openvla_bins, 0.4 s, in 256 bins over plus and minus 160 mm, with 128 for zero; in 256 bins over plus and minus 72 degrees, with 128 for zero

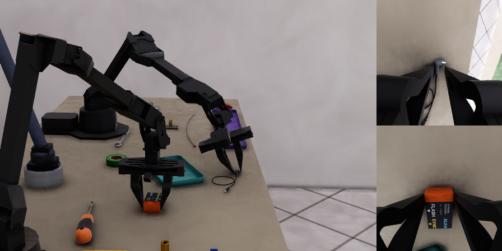R -84 182 1228, -1 96 29, -100 -3 5, 39. L 135 121 1468, 34 92 20, 93 -31 -19, 17. Camera 538, 2 -96 -28

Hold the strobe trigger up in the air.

128 128 128 128 128 128 114 128 129 128 128 128 128 31
